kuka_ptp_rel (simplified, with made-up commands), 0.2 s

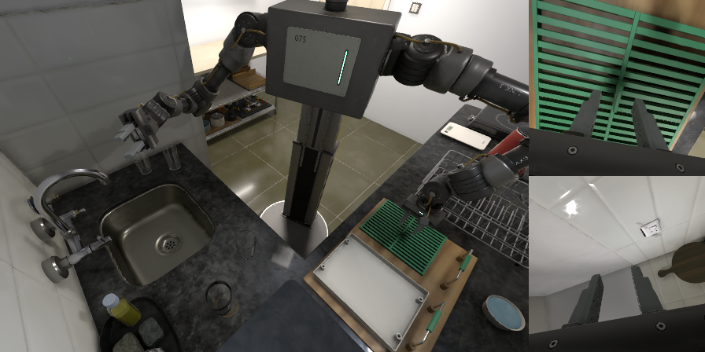R joints 12 37 0 111 -22 -3 -29, 619 -315 1256, 86 48 18, 4 28 -96, 36. L joints 64 82 -121 126 -41 -32 99, 212 460 914, 0 0 -100, -36 -93 0, 40. Torso joints 917. Base. Camera 876 198 1637, -63 -31 -72, -46 89 3

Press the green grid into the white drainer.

R: PTP_REL {A1 0.03, A2 -0.01, A3 -0.02, A4 -0.07, A5 -0.01, A6 0.03, A7 -0.02}
L: PTP_REL {A1 -2.46, A2 -1.97, A3 -0.59, A4 -2.61, A5 3.72, A6 -0.11, A7 -1.56}
